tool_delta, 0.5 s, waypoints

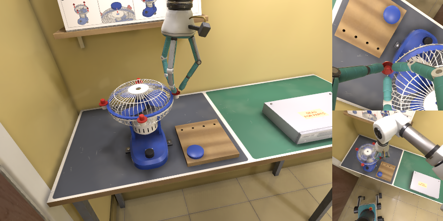R 9 259 491, -9 100 -1, -98 -9 -17, 17, tips 0 -15 199, 13 7 200, -13 7 200. Base. Camera 454, -4 57 82, 100 8 0

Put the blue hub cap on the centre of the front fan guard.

R564461503501500499546t500477500i519511500m481511500 B500500500
